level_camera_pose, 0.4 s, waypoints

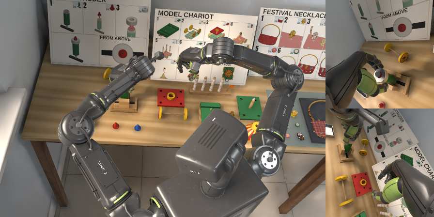R 166 928 835, -1 100 0, -70 0 72, 20, tips 15 22 124, 15 71 125, 6 43 74, -10 40 66, -21 39 60. L -59 1004 825, 1 100 0, 72 -1 -69, 40, tips 15 -19 124, 24 -74 126, 6 -75 126, -10 -41 60, -22 -40 55. Base. Camera 1132, 7 81 59, 100 -9 0
R541732459499600500430500572020t500500500i500500500m500500500r500500500l500500500 L485751456501600500572499431040t500500500i500500500m500500500r500500500l500500500 B500500500

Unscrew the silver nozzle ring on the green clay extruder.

Rm499501500 L485751456501600500503500400040r500501505l501501504
